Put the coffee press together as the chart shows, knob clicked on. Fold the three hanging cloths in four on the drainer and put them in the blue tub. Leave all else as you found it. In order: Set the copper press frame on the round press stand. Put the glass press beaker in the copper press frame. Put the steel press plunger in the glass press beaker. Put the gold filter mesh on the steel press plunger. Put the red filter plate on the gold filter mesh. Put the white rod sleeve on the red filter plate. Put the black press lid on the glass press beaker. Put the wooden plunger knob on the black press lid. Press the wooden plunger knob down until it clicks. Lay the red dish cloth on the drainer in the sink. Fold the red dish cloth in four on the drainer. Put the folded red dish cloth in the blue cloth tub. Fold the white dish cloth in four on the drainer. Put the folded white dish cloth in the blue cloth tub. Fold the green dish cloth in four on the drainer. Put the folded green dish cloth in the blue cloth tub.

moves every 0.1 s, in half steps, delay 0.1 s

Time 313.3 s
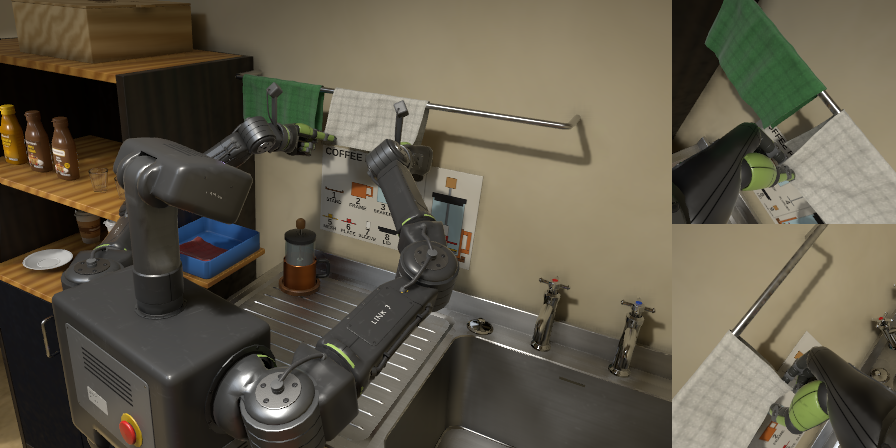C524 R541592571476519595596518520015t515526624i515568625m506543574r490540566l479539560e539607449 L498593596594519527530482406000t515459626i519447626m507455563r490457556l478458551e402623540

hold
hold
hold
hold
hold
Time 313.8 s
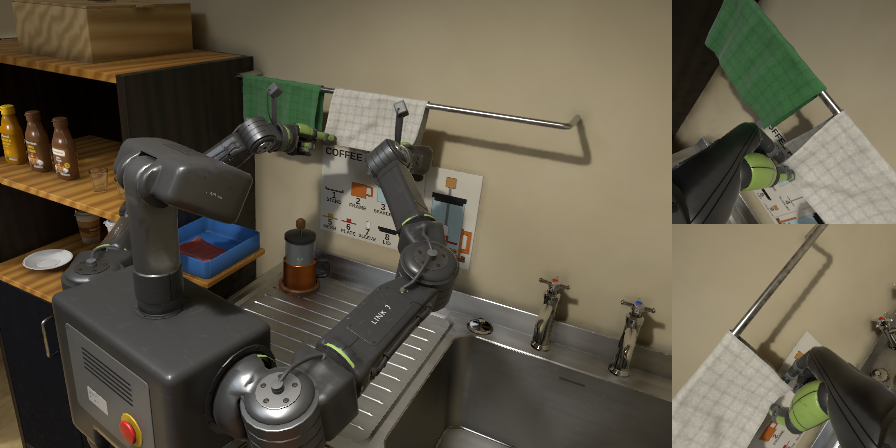C524 R541592571476519595596518520015t515526624i515568625m506543574r490540566l479539560e539607449 L498593596594519527530482406000t515459626i519447626m507455563r490457556l478458551e402623540

hold
hold
hold
hold
hold
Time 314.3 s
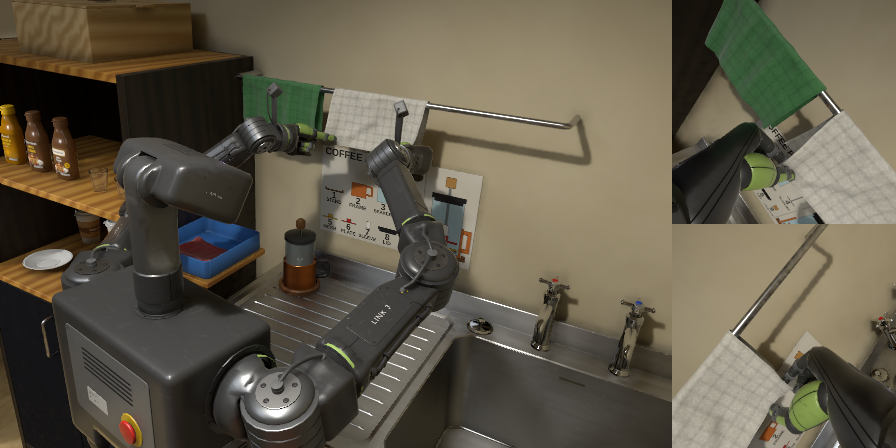C524 R541592571476519595596518520015t515526624i515568625m506543574r490540566l479539560e539607449 L498593596594519527530482406000t515459626i519447626m507455563r490457556l478458551e402623540

hold
Rt500504500i500497500
Rt500505500i500496500
Ri500496500
Rt500504500i500496500
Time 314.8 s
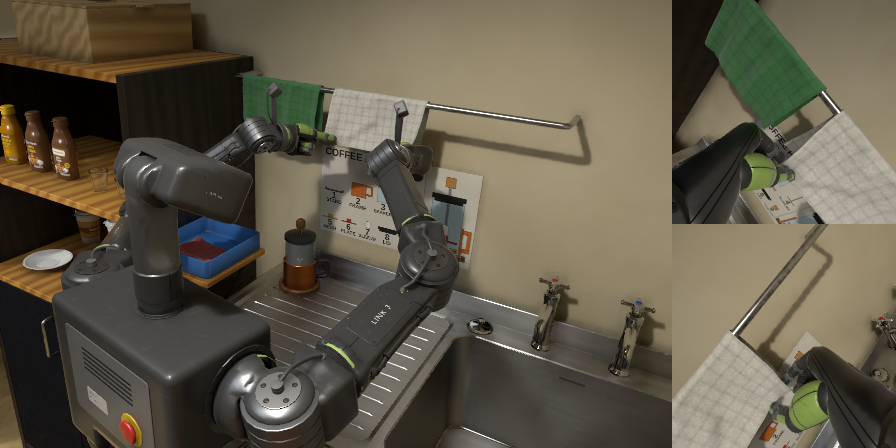C524 R541592571476519595596518520010t515529624i515566625m506543574r490540566l479539560e539607449 L498593596594519527530482406000t515459626i519447626m507455563r490457556l478458551e402623540

Rt500504500i501496500
Rt500504500i501496500
Rt499504500i500496500
Rt500504500i500496500
Rt500504500i500496500
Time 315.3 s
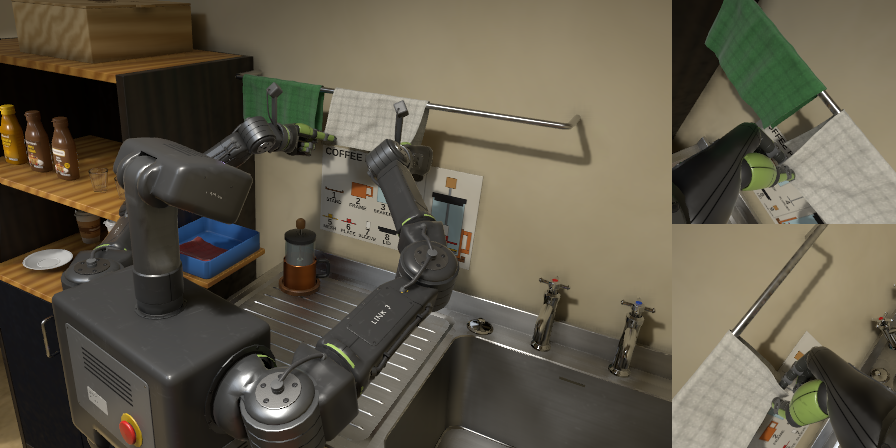C524 R541592571476519595596518520001t515535624i516559625m506543574r490540566l479539560e539607449 L498593596594519527530482406000t515459626i519447626m507455563r490457556l478458551e402623540

Rt500504500i500496500
Rt500504500i501496500
Rt500504500i501495500
Rt500505500i501495500
Rt500506500i501494499
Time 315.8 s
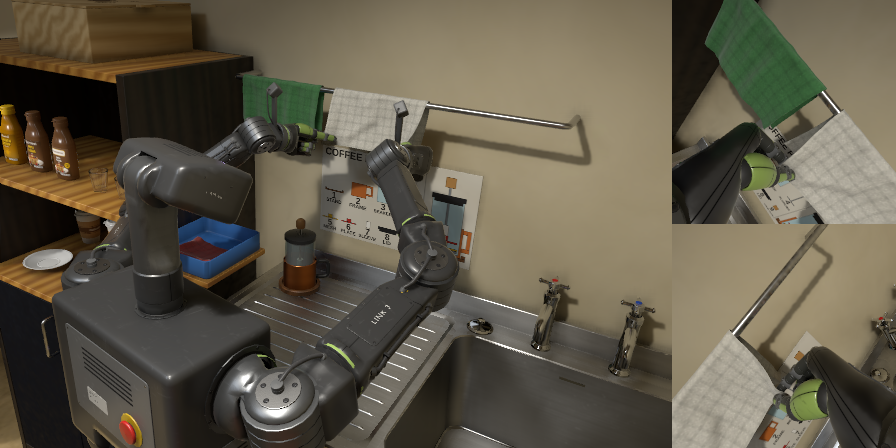C524 R541592571476519595596518520000t515539625i517555626m506543574r490540566l479539560e539607449 L498593596594519527530482406000t515459626i519447626m507455563r490457556l478458551e402623540

Rt500507499i501492498
Rt500506498
Rt501512496i502487496m500500498r500500498l500500498
Rt502518493i503482493m500500497r500500497l501500497
Rt502519493i503481493m500500497r500500497
Rm500500497r500500497l501501497
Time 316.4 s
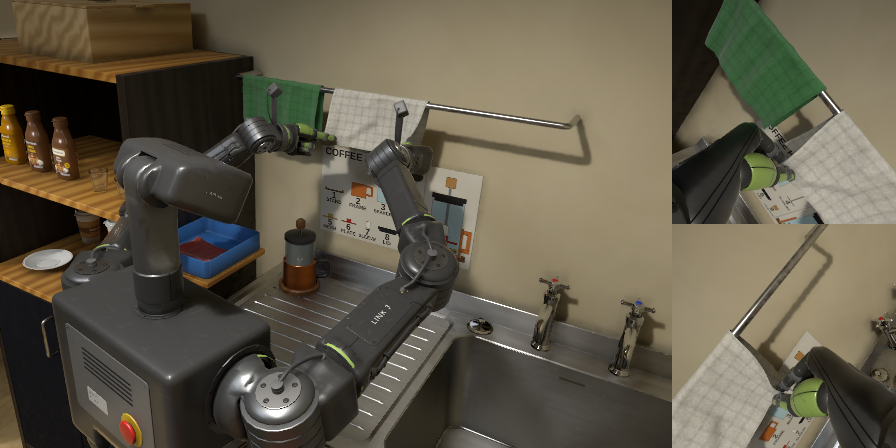C524 R541592571476519595596518520000t516541625i520553626m506543572r490540563l479539557e539607449 L498593596594519527530482406000t515459626i519447626m507455563r490457556l478458551e402623540

Rm500500497r500500497
Rm500500497r500500497l500500498
Rm500500497r500500497l500500498
Rm500500497l500500498
Rm500500497r500501498l500501498
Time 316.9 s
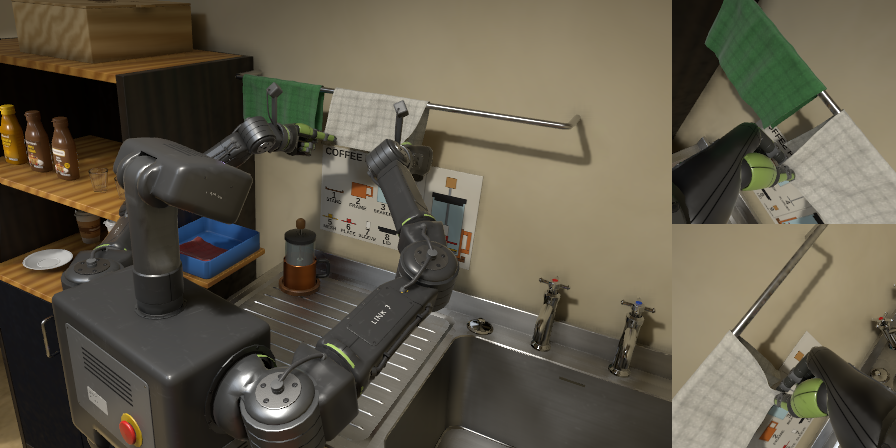C524 R541592571476519595596518520000t513540625i516553626m506543567r490540559l479540554e539607449 L498593596594519527530482406000t515459626i519447626m507455563r490457556l478458551e402623540

Ri503482493m500500497l500501498
Rm500501498r500501499
Rr499501499l500501499
Rm500501499
Rr500501499
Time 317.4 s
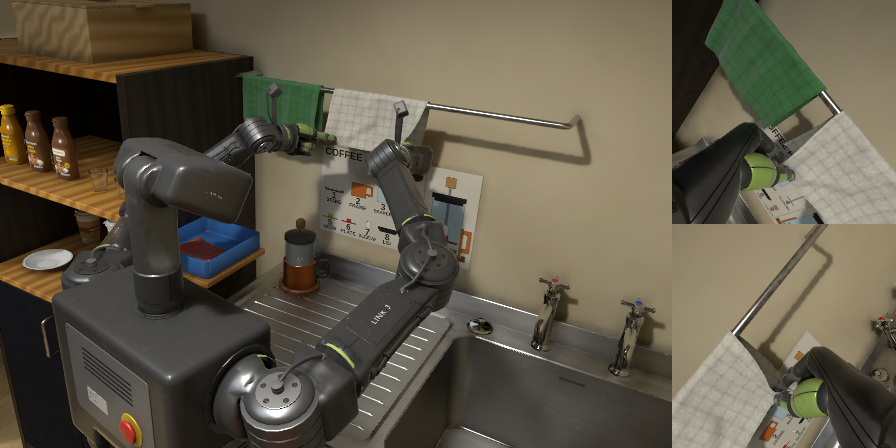C524 R541592571476519595596518520000t514542625i522551626m506545563r490542556l478542551e539607449 L498593596594519527530482406000t515459626i519447626m507455563r490457556l478458551e402623540

Rr500501499
R500496494r500502499 L500496496
R496492488 L495490490
R493486478 L490484481497500501500e492486499
R489482472497500501500 L485478473
R485478466 L484474468497500501500
R484478464497500501500 L481474465497500503500
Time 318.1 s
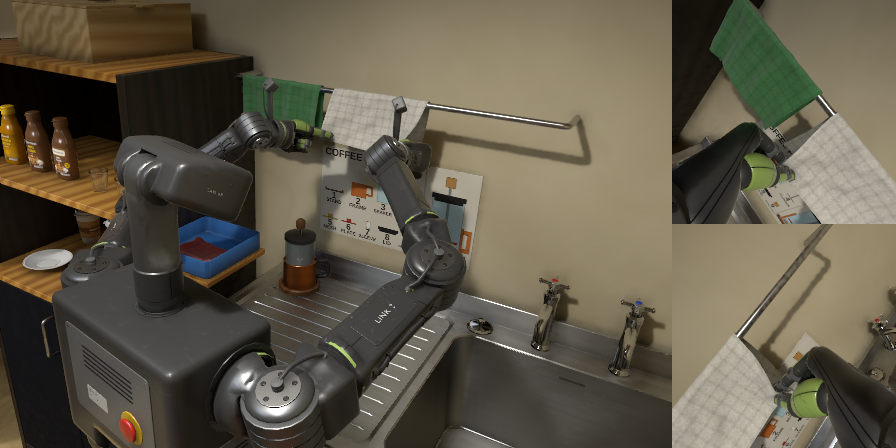C524 R539589566476520595596518520000t514542625i522551626m506545563r490543556l478542551e542605446 L496589591594520527531481407000t515459626i519447626m507455563r490457556l478458551e399621540

R483476461497500503500 L480468462
R483472457495500502500 L480468458497500503500
R480468453495498502500 L479466455495500502500
R480468452497498503500 L478464453495500502500
R478466451497500503500 L478466451497500503500
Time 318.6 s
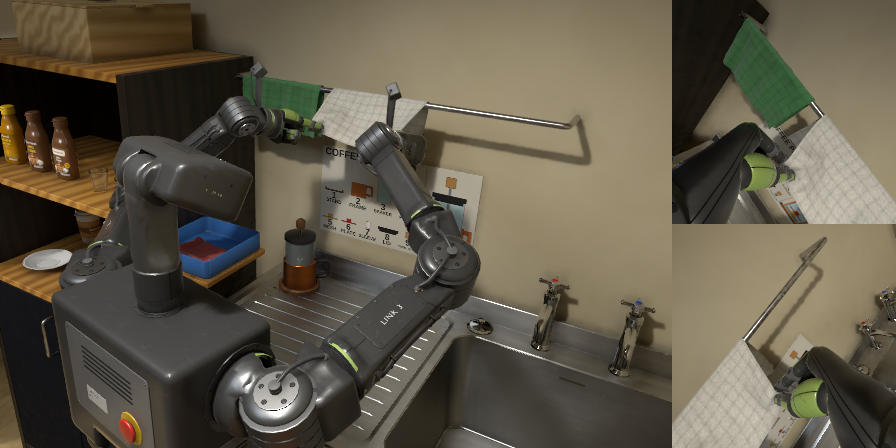C524 R534582555475523594596521520000t514542625i522551626m506545563r490543556l478542551e546600441 L489581580594523526531478408000t515459626i519447626m507455563r490457556l478458551e397616539

R478468453495500502500 L478468451497500503500
R478468453495500502500 L478468453497500503500e496474494
R480468452495500502500 L480468453494500504500e494472493
R481468450495500502500 L478468451
R479472449495500502500 L480472447497502503500
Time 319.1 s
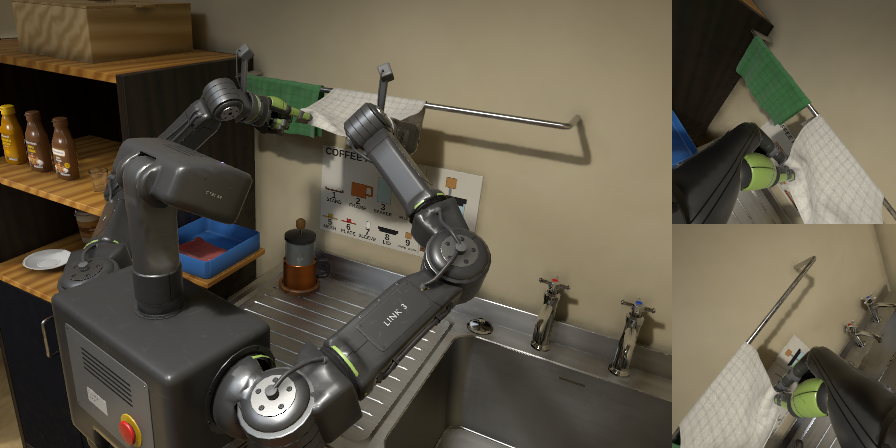C524 R528574542475527593595524518000t514542625i522551626m506545563r490543556l478542551e547594435 L483573568593526526532475409000t515459626i519447626m507455563r490457556l478458551e396609537

R482478448494500504500 L482478448494500504500
R483480444494498504500 L482480446494500504500
R486486443494498504500 L486484443494500504500
R489498444494500504500 L488498444494500504500
R494514450492500505500 L491514447492500503500
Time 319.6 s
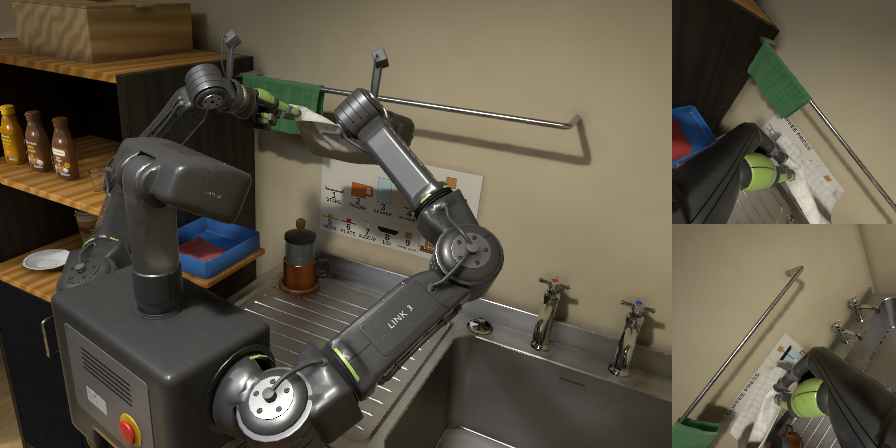C524 R523570528474531592594529517000t514542625i522551626m506545563r490543556l478542551e549590428 L479570553592531524533472410000t515459626i519447626m507455563r490457556l478458551e397604536

R500530461490498505500 L496530455492500503500
R505540470490496505500 L501540464492498503500e497506501
R509548478492494503500t503516494 L505548472493498502500
R511550483492496503500 L505550476495498502500
R510550485492496503500 L507552477495498502500
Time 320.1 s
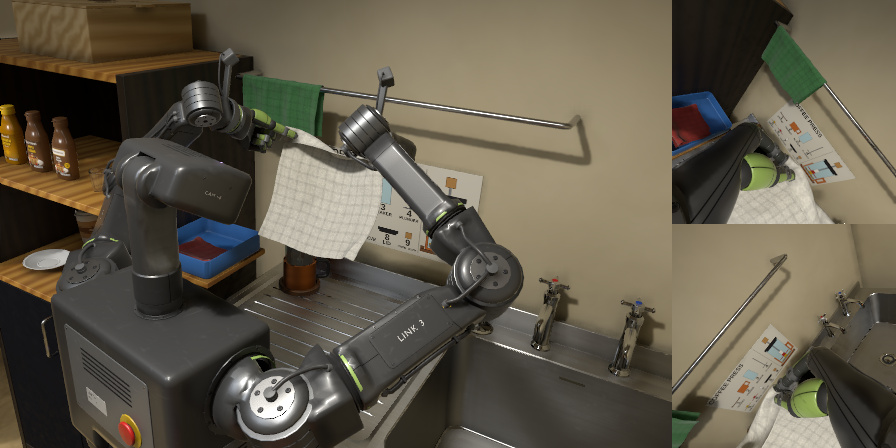C524 R525582520470537588592534517000t514542625i522551626m506545563r490543556l478542551e555596423 L479581545591534524535466413000t515459626i519447626m507455563r490457556l478458551e396607537

R508552484492496503500 L505552476495498502500
R510552485490496503500 L505552476495498502500
R510550485490496505500 L507550477495500502500
R510550487492496503500 L506552479496500500500
R510552487494496504500 L505552481496498500500e497518503
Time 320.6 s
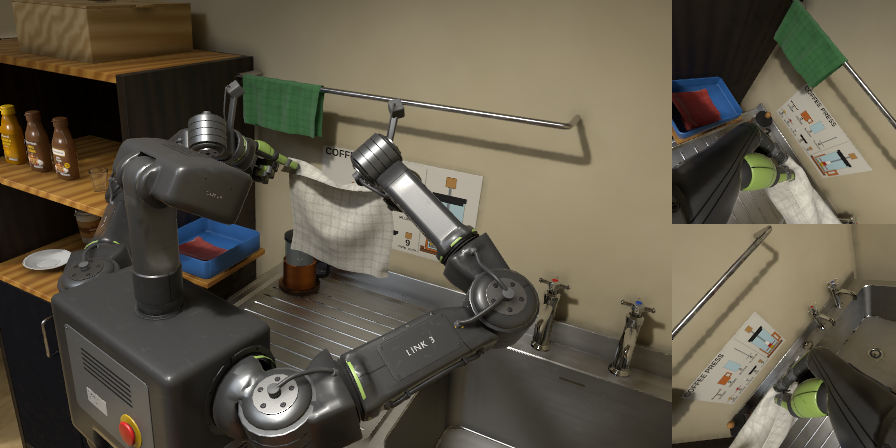C524 R527597517465543584591538518000t513542625i522551626m506545563r490543556l478542551e560604419 L480597539590536523537463415000t515459626i519447626m507455563r490457556l478458551e396613538

R509554488495496502500 L505552481496498500500
R509552488495496502500 L504552480496498500500
R507552488495496502500 L505554483496500500500
R507554488496496500500 L505554483496500500500
R508554490496496500500 L504554484496498500500
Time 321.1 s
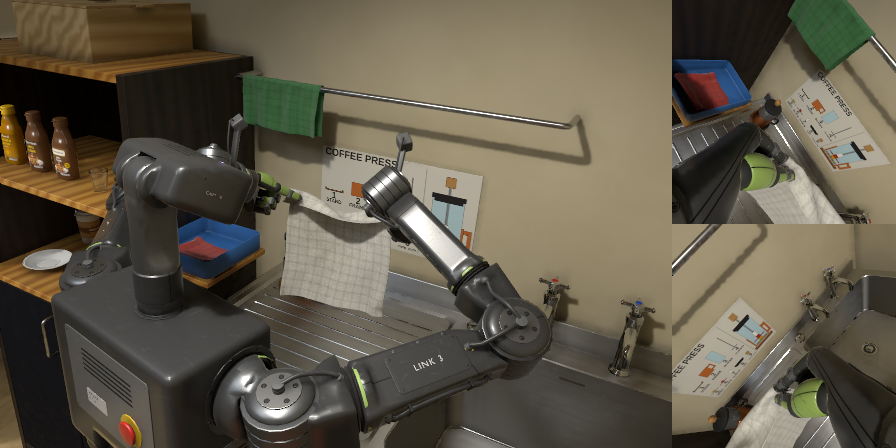C524 R530613514462546580589541519000t513543625i522551626m506545563r490543556l478542551e564613414 L482612535590537523538459417000t515459626i519447626m507455563r490457556l478458551e396619539

R507552492495496502500 L505554483
R508552490495496502500 L505552483496500499500e507538503
R506552490 L504550484496500499500
R508548490497498501500 L503548486496498500500e525562501
R505542491495496502500 L503544486e530566499
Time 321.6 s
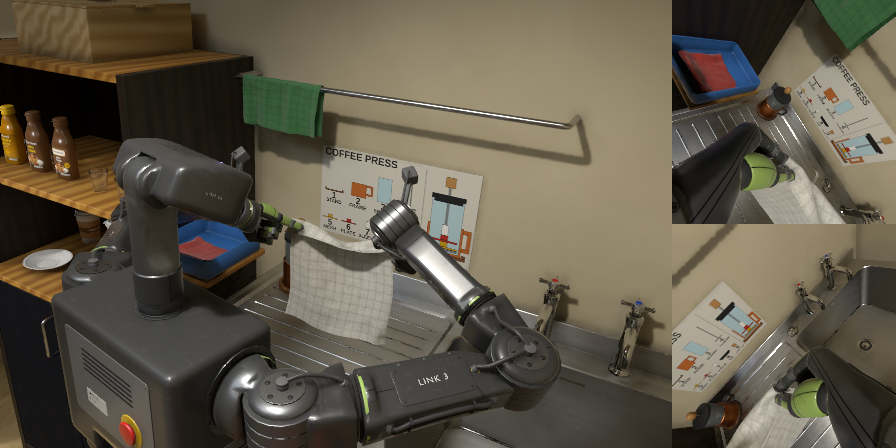C524 R532627512458548577588543521000t513543624i522551626m506545563r490543556l478542551e567621409 L483627531590538523539456419000t515459626i519447626m507455563r490457556l478458551e399631540

R505538493 L505538487e520552497
R503534493497498501500 L502532488498500499500e513540494
R502524494 L500526489e508534495
R502522494498498499500 L499522491498498499500e505530498
R501512496 L500512496e505518498
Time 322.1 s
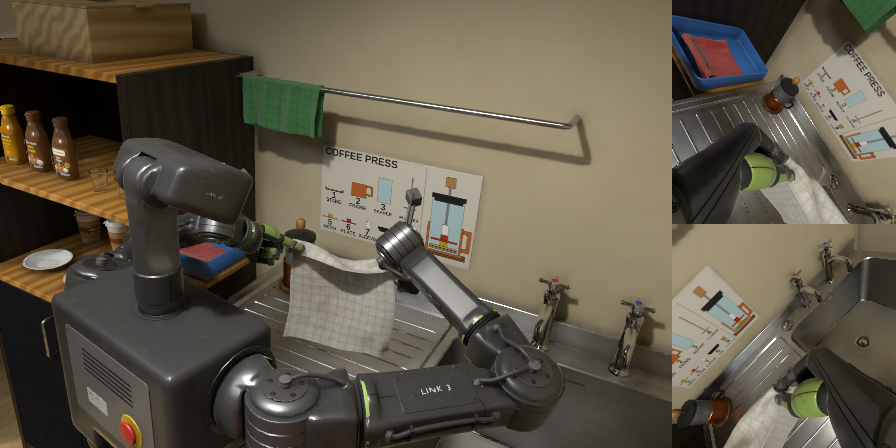C524 R533637511456550575587544522000t513543624i522551626m506545563r490543556l478542551e567625406 L484636528590538523539455420000t515459626i519447626m507455563r490457556l478458551e403642538

hold
hold
hold
hold
hold
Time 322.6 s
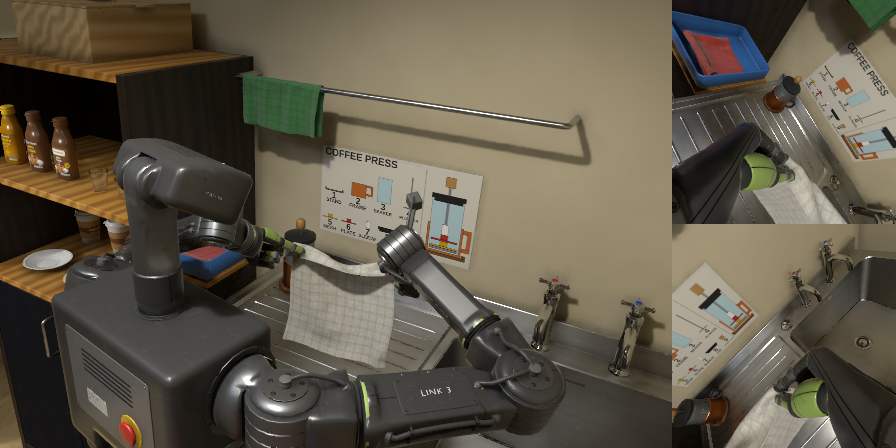C524 R533637511456550575587544522000t513543624i522551626m506545563r490543556l478542551e567625406 L484637528590538523540455420000t515459626i519447626m507455563r490457556l478458551e403643538

R498498499 L497500501
R497498501
hold
hold
hold
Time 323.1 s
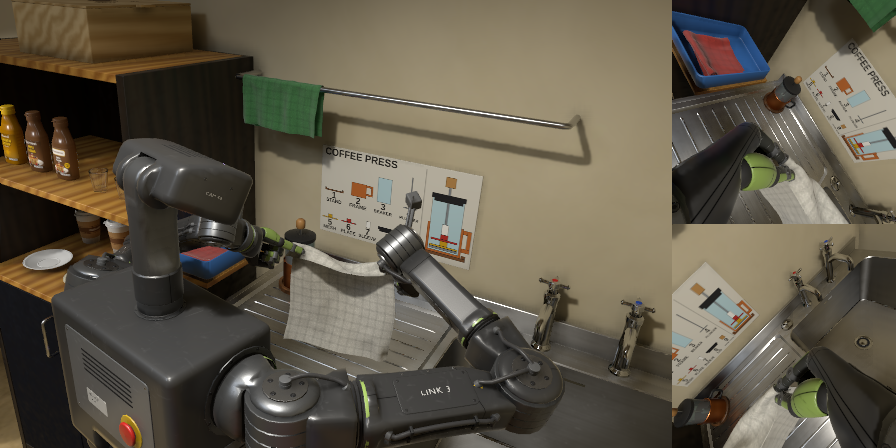C524 R533637511456550575587544522000t513543624i522551626m506545563r490543556l478542551e567625407 L484637529590538523540455420000t515459626i519447626m507455563r490457556l478458551e403643538

hold
hold
hold
hold
hold
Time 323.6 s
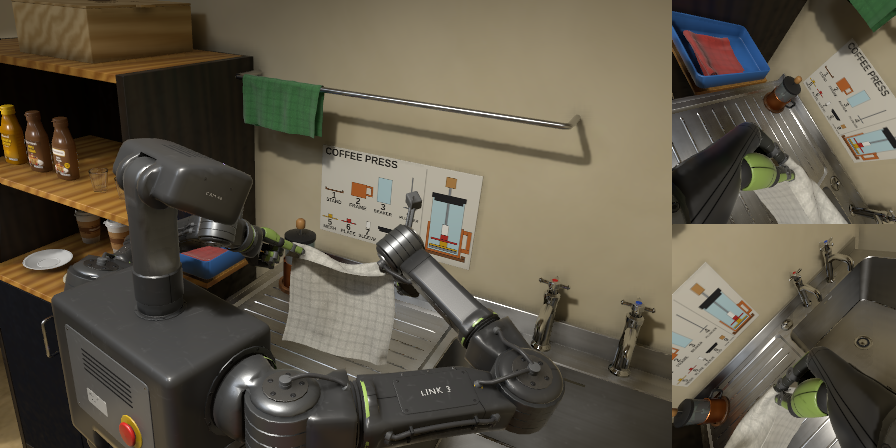C524 R533637511456550575587544522000t513543624i522551626m506545563r490543556l478542551e567625407 L484637529590538523540455420000t515459626i519447626m507455563r490457556l478458551e403643538

hold
hold
hold
hold
R499510502497500501500 L499510502497500501500
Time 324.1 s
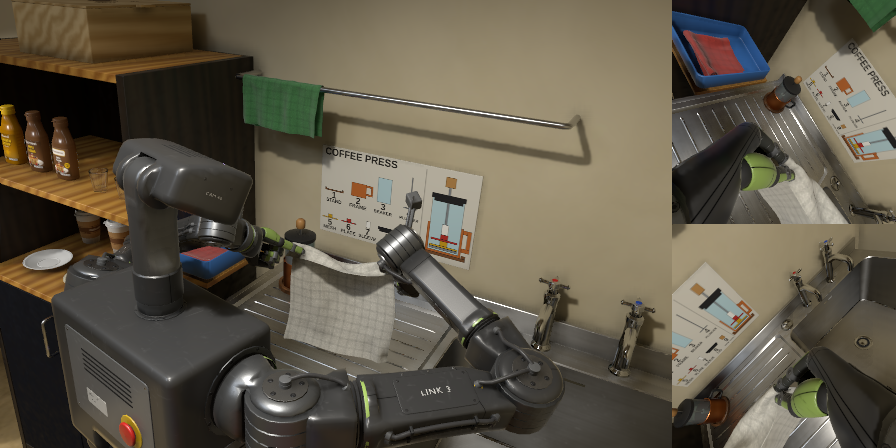C524 R533637511456550575587544522000t513543624i522551626m506545563r490543556l478542551e567625406 L484637529590538523540455420000t515459626i519447626m507455563r490457556l478458551e403643538

R500524504495500502500 L502524505495500502500
R501532509494500504500 L503532510495500502500
R504536512492500503500 L504536512493500502500
R506540517493500502500 L504538517492500503500
R507538522493500502500 L507538522492500503500
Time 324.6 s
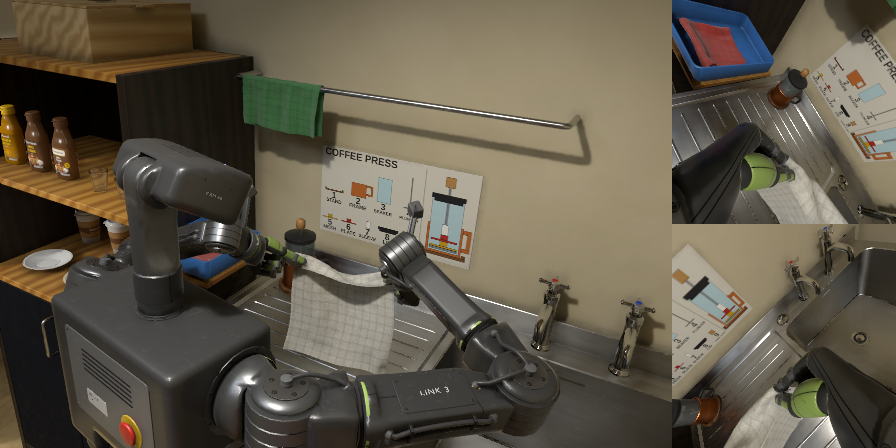C524 R534645514455553572586548519000t513543624i522551626m506545563r490543556l478542551e567628408 L485645531589541521541451423000t515459626i519447626m507455563r490457556l478458551e400647537

R509536527493502502500 L510538530492500503500
R511536532491502501500 L511534532492500505500e483508495
R512534535491502501500 L510532534492498505500e488504498
R512530535493502502500 L512532535492498503500e493506497
R510532534494502500500 L513532533492498503500
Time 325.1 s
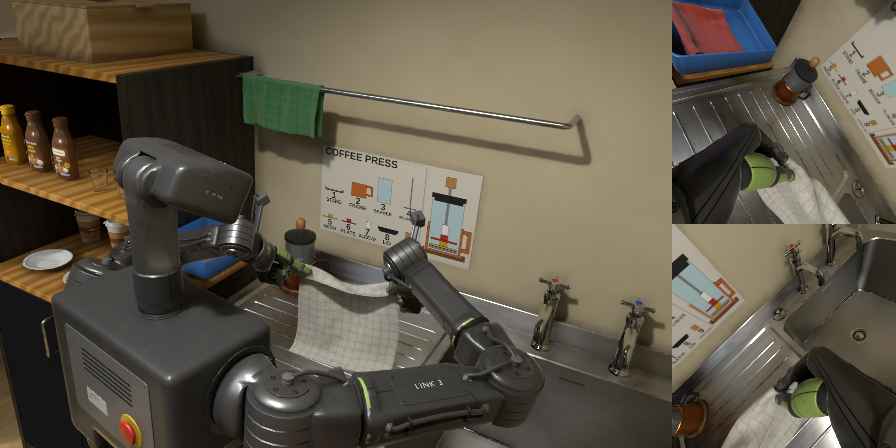C524 R537657524454558568585551514000t513543624i522551626m506545563r490543556l478542551e564632417 L489657542587547518544447428000t515459626i519447626m507455563r490457556l478458551e395651536

R511532532494502500500 L511532532492500505500
R513532533493502502500 L511532532492500505500
R513532533493500502500 L512532535492498503500
R512532535493502502500 L513532533492498503500
R512534535492502499500 L513532533492498505500
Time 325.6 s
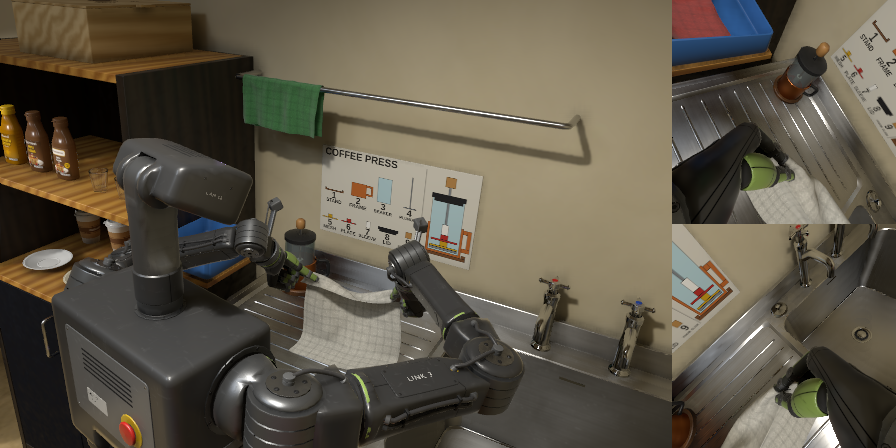C524 R541667534454562564585553509000t513543624i522550626m506545563r490543556l478542551e560634427 L492667551584552515547443433000t515459626i519447626m507455563r490457556l478458551e395653535

R511532532492502499500 L513532533492498505500
R511532532493502502500 L513532533492498505500
R513534533493502502500 L513532533492500503500
R513532533494502500500 L513532533492500503500
R512528530494502500500 L509528531492498503500e514500501
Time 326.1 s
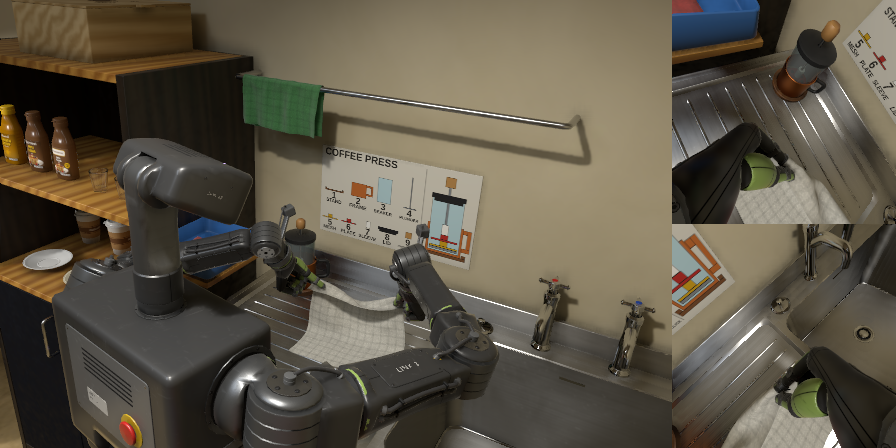C524 R544677544455566559584553505000t513543624i522550626m506545563r490543556l478542551e553637437 L496677561582557511550440438000t514459626i519447626m507455563r490457556l478458551e398656534

R511526528493502502500 L511526528494498504500e516498502
R508524523 L510522523494498504500
R507520520496502500500 L507520520
R509516516 L506516517497500503500
R506512513498500499500 L506512513497500503500
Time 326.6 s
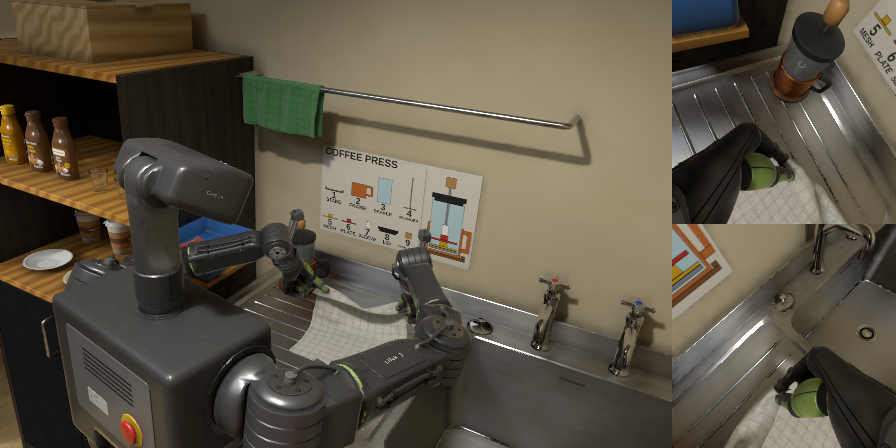C524 R547683551454569556584555501000t513543624i522550626m506545563r490543556l478542551e547638444 L498683568580559509552438442000t514459626i519447626m507455563r490457556l478458551e401656534

R502506505498500499500 L504506506
R501500498 L501500498
hold
hold
hold
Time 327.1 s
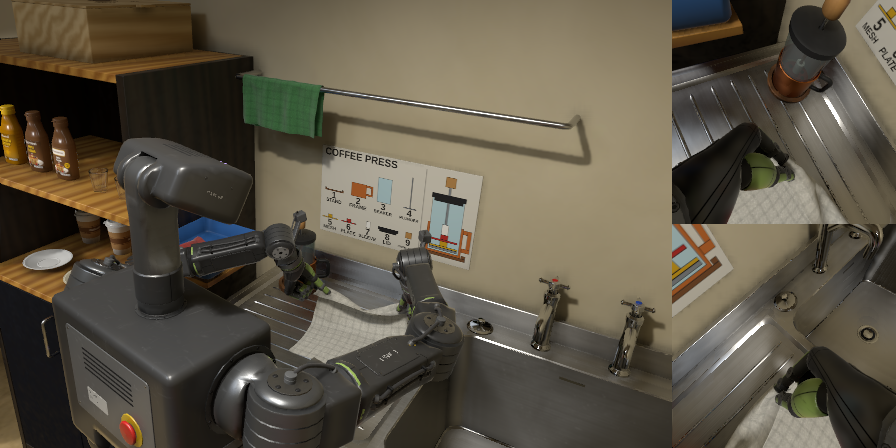C524 R547685552455570556584554500000t513543624i522550626m506545563r490543556l478542551e544638447 L499685570579560508553438442000t514459626i519447626m507455563r490457556l478458551e403656534

hold
R500498496
hold
R502498494
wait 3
R493498480498500499500 L494498483497500501500
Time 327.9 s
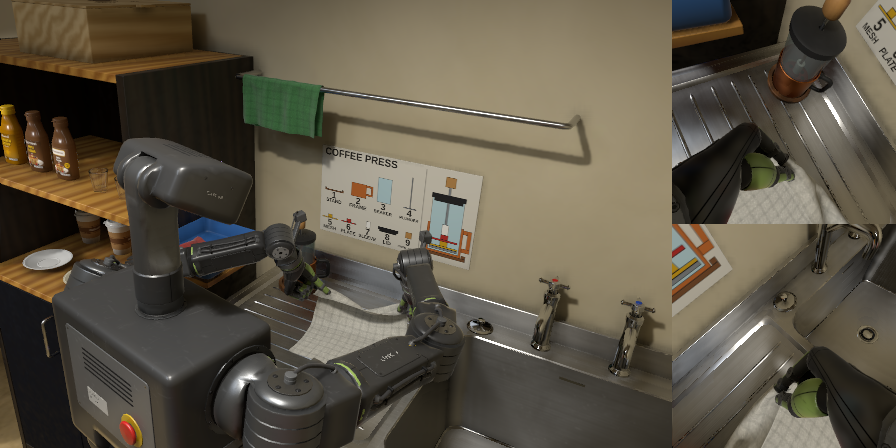C524 R548685552455570556584554500000t513543624i522550626m506545563r490543556l478542551e544638447 L499685570579560508553438442000t514459626i519447626m507455563r490457556l478458551e403656534

R488496465496500500500 L487498467
R489496457 L484498459497498503500
R487498456496500500500 L484500457497498503500
R486504458496502500500 L486504460497500503500
R487506461495502502500 L485508462495500502500
